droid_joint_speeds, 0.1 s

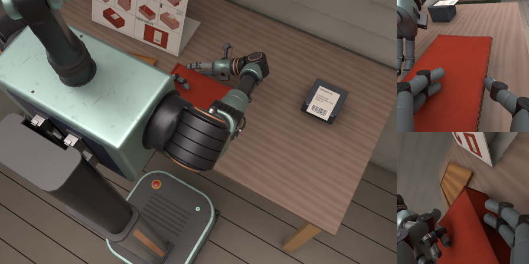R joints 26 -8 44 57 -90 41, 473 44 884, -23 88 -41, 55 -23 -80, 64, tips 0 -41 146, 12 40 146, -12 39 147. L joints -24 -5 107 53 -69 -7, 352 31 879, 31 -78 -54, -95 -26 -17, 60, tips 0 39 145, 12 -35 146, -12 -41 147. Torso joints 832. Base. Camera -146 -413 2030, 32 26 -91, 52 -85 -6

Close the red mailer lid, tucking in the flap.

[0.00, 0.00, -0.01, 0.00, 0.00, 0.00, 0.50, 0.000, 0.000, 0.000, 0.000, 0.000, 0.000, 0.000, 0.000, 0.000, -0.02, -0.01, -0.06, 0.06, 0.06, 0.34, 0.55, 0.000, -0.028, 0.000, 0.000, 0.043, 0.002, 0.000, 0.035, 0.000, 0.000, 0.000, 0.000, 0.00]
